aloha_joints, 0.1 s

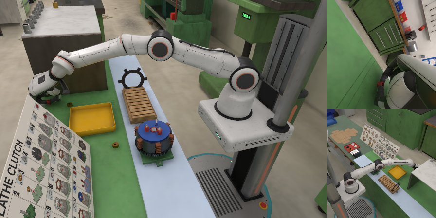R joints 21 67 42 -24 33 -26, 884 -360 836, -1 -44 -90, 100 -2 -1, 1, tips 25 49 154, 26 81 156, 9 62 91, -14 58 81, -31 59 74. Torso joints 489. Base. Camera 642 705 1498, -26 -77 -59, -95 30 4
[0.365, 1.167, 0.741, -0.412, 0.570, -0.461, 0.01, 0.025, 0.049, 0.154, 0.026, 0.081, 0.156, 0.009, 0.062, 0.091, -0.014, 0.058, 0.081, -0.031, 0.059, 0.074, 0.489, 0.000, 0.000, 0.000]

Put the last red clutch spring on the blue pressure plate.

[0.365, 1.155, 0.739, -0.409, 0.586, -0.473, 0.00, 0.025, 0.055, 0.152, 0.027, 0.076, 0.154, 0.009, 0.064, 0.090, -0.014, 0.060, 0.080, -0.030, 0.060, 0.072, 0.489, 0.000, 0.000, 0.000]
